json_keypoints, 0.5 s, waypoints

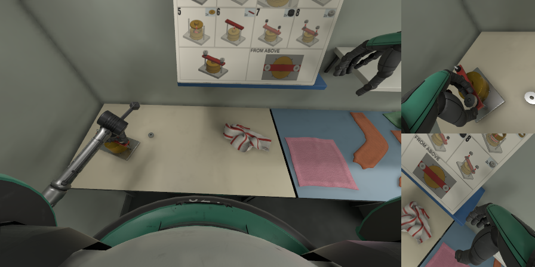R 419 -379 1193, 0 1 -100, 98 18 0, 65, tips 15 7 124, 21 86 126, 4 86 125, -13 87 122, -28 89 109. L 393 361 894, 1 0 -100, -43 -90 0, 30, tips 15 -24 124, 24 -70 125, 7 -69 126, -10 -41 66, -21 -39 59. Base. Head 2 55. Camera 80 2 1430, 55 2 -83, 4 -100 0
{"right": {"points": [419.2, -380.2, 1312.7, 377.8, -386.5, 1192.6, 461.1, -371.6, 1192.9], "thumb": [14.9, 6.7, 124.2], "index": [20.9, 86.3, 125.5], "middle": [3.8, 86.3, 125.4], "ring": [-12.8, 86.9, 121.7], "little": [-27.7, 88.7, 109.4]}, "left": {"points": [392.5, 361.4, 1013.6, 382.4, 338.5, 893.6, 404.2, 383.7, 893.7], "thumb": [15.2, -24.2, 124.1], "index": [23.6, -69.5, 125.4], "middle": [6.7, -69.2, 125.6], "ring": [-9.6, -40.5, 65.5], "little": [-21.5, -38.7, 59.4]}, "base": [0.0, 0.0, 0.000], "head": [0.038, 0.967]}

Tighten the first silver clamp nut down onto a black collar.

{"right": {"points": [418.3, -379.6, 1313.2, 377.0, -385.9, 1193.1, 460.2, -371.0, 1193.4], "thumb": [14.6, 6.3, 123.9], "index": [20.8, 85.8, 125.5], "middle": [3.8, 86.0, 125.1], "ring": [-13.0, 87.4, 121.7], "little": [-27.6, 88.8, 109.6]}, "left": {"points": [392.3, 359.7, 1012.8, 382.4, 341.8, 892.8, 403.5, 376.9, 892.8], "thumb": [15.3, -28.2, 124.1], "index": [23.6, -64.5, 125.4], "middle": [6.7, -63.2, 125.6], "ring": [-9.7, -40.6, 64.8], "little": [-21.3, -38.7, 59.5]}, "base": [-0.4, -0.3, 0.000]}
